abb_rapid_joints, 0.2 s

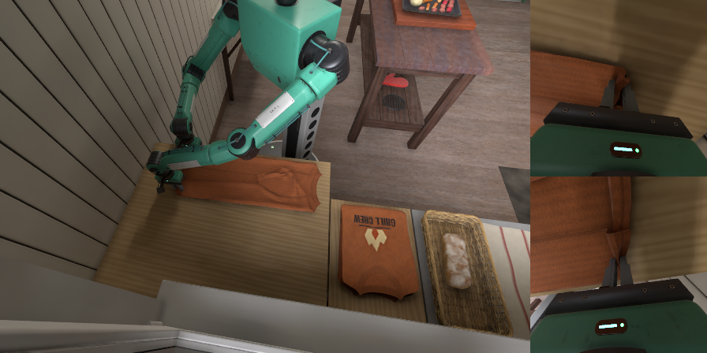R joints 32 26 -56 95 41 -94 12, 521 -128 817, 0 0 -100, 64 -77 0, 7. L joints 63 -5 -85 38 66 -80 -96, 675 -15 815, -8 10 -99, 63 -76 -12, 15. Torso joints 761. Base. Camera 734 683 1871, -33 -39 -86, -76 65 -1
T_ROB_R: MoveAbsJ [32.4,25.7,-55.5,95.2,40.6,-94.0,11.7], vmax, fine, tool0;
T_ROB_R: g_MoveTo 6.9;
T_ROB_L: MoveAbsJ [62.7,-4.5,-85.1,37.7,66.3,-79.9,-95.7], vmax, fine, tool0;
T_ROB_L: g_MoveTo 15.3;
Set_torso [760.5];
Set_base [0.0,0.0,0.0];

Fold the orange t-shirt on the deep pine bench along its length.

T_ROB_R: MoveAbsJ [32.3,25.7,-55.6,94.9,40.6,-93.7,11.6], vmax, fine, tool0;
T_ROB_R: g_MoveTo 4.4;
T_ROB_L: MoveAbsJ [62.4,-3.0,-85.7,40.0,66.7,-78.7,-94.8], vmax, fine, tool0;
T_ROB_L: g_MoveTo 9.3;
